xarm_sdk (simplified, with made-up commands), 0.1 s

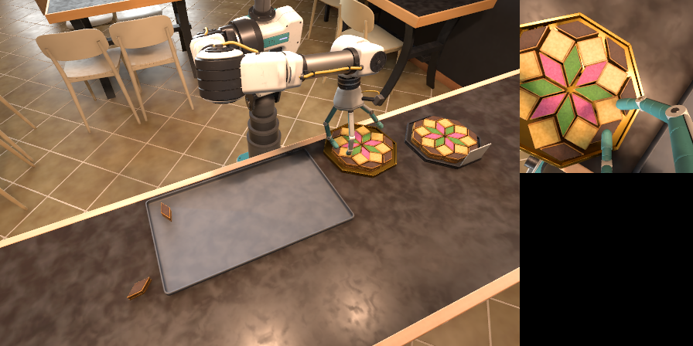R 462 66 41, 24 1 -97, 5 -100 0, 116, tips 0 -138 177, 19 11 200, -28 17 198. Base. Camera 950 -452 721, -59 26 -77, 44 90 -4
arm.set_servo_cartesian([462.0, 66.1, 41.1, 180.0, -13.7, 3.1])
arm.set_gripper_position(562)
arm.move_thumb(0.0, -137.8, 177.3)
arm.move_index(19.4, 11.2, 199.6)
arm.move_middle(-27.8, 16.8, 197.9)
base.move(0.0, 0.0, 0.0)

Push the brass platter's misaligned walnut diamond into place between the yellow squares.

arm.set_servo_cartesian([462.4, 66.0, 44.2, 180.1, -13.8, 3.1])
arm.set_gripper_position(571)
arm.move_thumb(0.0, -137.0, 177.7)
arm.move_index(19.6, 11.3, 199.7)
arm.move_middle(-30.0, 17.9, 198.8)
base.move(0.1, 0.0, 0.0)
